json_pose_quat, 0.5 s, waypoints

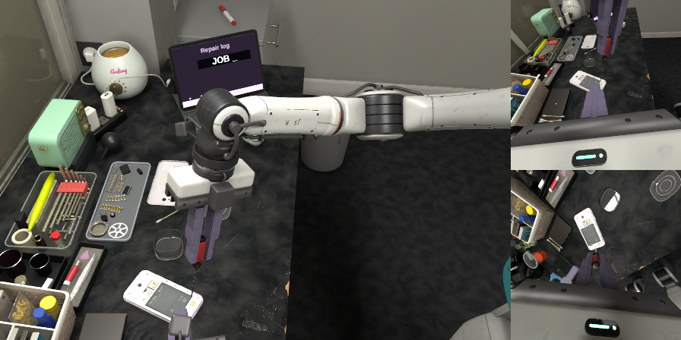R 628 -87 141, 16 26 -95, -78 -56 -28, 17. L 640 18 106, 22 -78 -59, -96 -27 0, 0. Camera 481 382 819, 8 -70 -71, -99 -11 0
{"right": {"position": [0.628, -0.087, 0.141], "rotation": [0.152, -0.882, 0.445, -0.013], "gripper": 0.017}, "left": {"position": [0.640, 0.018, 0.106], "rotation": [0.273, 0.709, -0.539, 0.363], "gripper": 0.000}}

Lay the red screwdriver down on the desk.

{"right": {"position": [0.610, -0.097, 0.125], "rotation": [0.314, -0.945, -0.032, -0.084], "gripper": 0.011}, "left": {"position": [0.626, 0.069, 0.167], "rotation": [0.276, 0.708, -0.540, 0.362]}}
